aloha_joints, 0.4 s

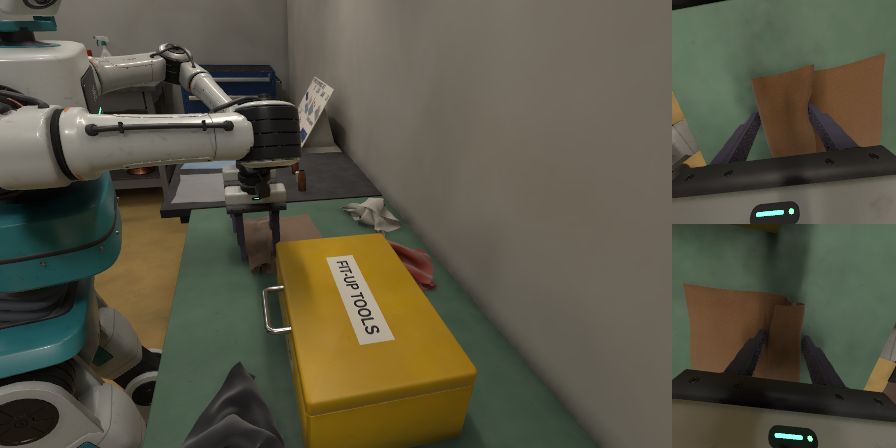R joints 90 7 -109 92 89 -71 7, 406 18 18, 0 0 -100, -98 21 0, 63. L joints 96 36 -117 105 -92 66 147, 430 161 18, 0 0 -100, 98 -21 0, 85. Torso joints 356. Base. Camera 215 -765 511, 40 79 -46, 90 -43 3
[1.678, 0.623, -2.048, 1.839, -1.600, 1.151, 2.562, 0.66, 1.570, 0.130, -1.902, 1.605, 1.560, -1.241, 0.116, 0.49, 0.356, 0.000, 0.000, 0.000]

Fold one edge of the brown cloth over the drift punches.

[1.673, 0.622, -2.050, 1.838, -1.604, 1.148, 2.563, 0.62, 1.564, 0.130, -1.905, 1.604, 1.555, -1.238, 0.116, 0.46, 0.357, 0.000, 0.000, 0.000]
